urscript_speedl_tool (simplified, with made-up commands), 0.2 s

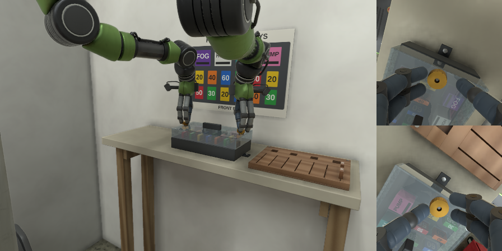R 176 172 776, 1 100 -6, 12 -6 -99, 24, tips 0 -20 144, 12 21 146, -12 21 146. L -6 172 898, -2 100 -6, 26 6 96, 36, tips 0 30 146, 12 -23 147, -12 -23 146. Base. Camera 1118, 0 22 98, 100 -1 0

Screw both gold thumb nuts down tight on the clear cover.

right: speedl(in_tool([-0.005, 0.004, -0.010, 0.02, 0.07, -1.93]), a=5)
right: rq_move(197)
right: set_thumb([0.000, -0.010, 0.005])
right: set_index([0.000, 0.000, 0.000])
right: set_middle([0.000, 0.000, 0.000])
left: speedl(in_tool([0.003, -0.006, -0.012, -0.04, -0.07, -1.91]), a=5)
left: rq_move(191)
left: set_thumb([0.000, -0.038, -0.004])
left: set_index([0.000, 0.000, 0.000])
left: set_middle([0.000, 0.000, 0.000])
set_base([0.001, -0.002, 0.00])
